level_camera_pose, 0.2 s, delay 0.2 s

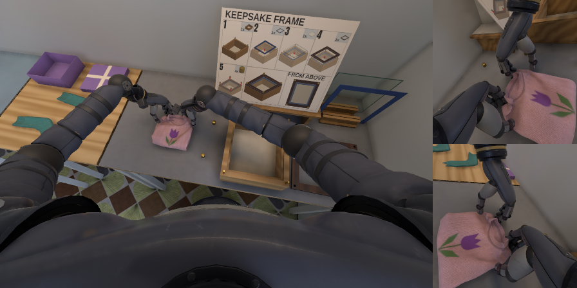R -119 649 397, -9 96 -25, -55 16 82, 37, tips 15 21 124, 21 72 126, 4 72 125, -13 71 121, -28 74 109. L -232 650 417, -1 96 -26, -74 -18 -65, 37, tips 15 -21 124, 21 -72 125, 4 -72 125, -13 -73 121, -27 -74 109. Base. Head 0 66. Camera 1468, 0 91 41, 100 0 0
R470662349491596475445516582037t500500500i500500500m500500500r500500500l500500500 L442662354499596474426482435037t500500500i500500500m500500500r500500500l500500500 B500500500 E500500

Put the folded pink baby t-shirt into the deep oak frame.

R470662350491597479445513583036r500501500l500501500 L442662354500597477426485435036l499500500 E501500
